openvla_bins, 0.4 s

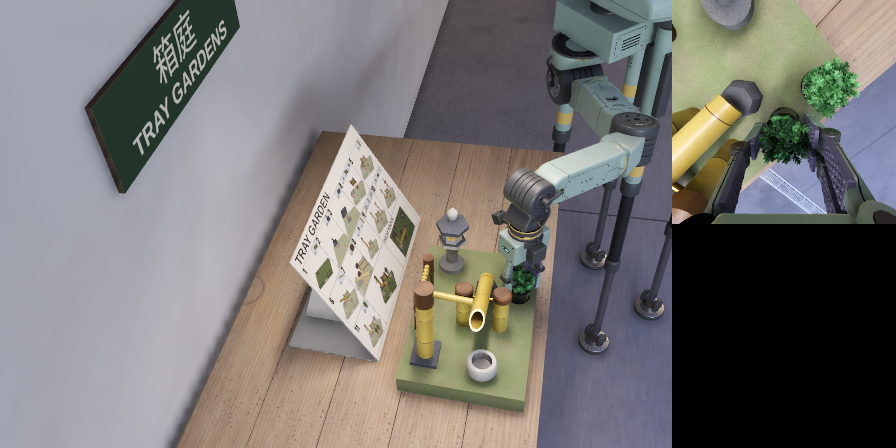R 371 117 1496, 10 71 70, 87 -41 29, 48. Base. Camera 2091, -10 -71 -69

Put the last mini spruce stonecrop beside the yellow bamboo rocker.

129 133 133 128 128 128 96 128 128 128
